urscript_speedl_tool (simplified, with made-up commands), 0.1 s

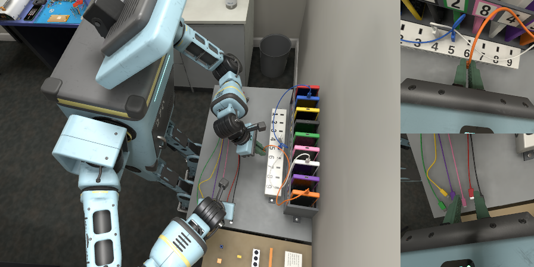R -77 932 223, 8 94 33, 98 -1 -20, 26. L 84 941 419, 57 82 -11, -20 0 -98, 6. Base. Camera 1025, -14 87 48, 99 16 0

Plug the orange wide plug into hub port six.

right: speedl(in_tool([0.000, 0.000, 0.000, 0.00, 0.00, 0.00]), a=5)
right: rq_move(194)
left: speedl(in_tool([0.063, 0.001, 0.078, 0.00, 0.00, 0.00]), a=5)
left: rq_move(255)
set_base([0.000, 0.000, 0.00])
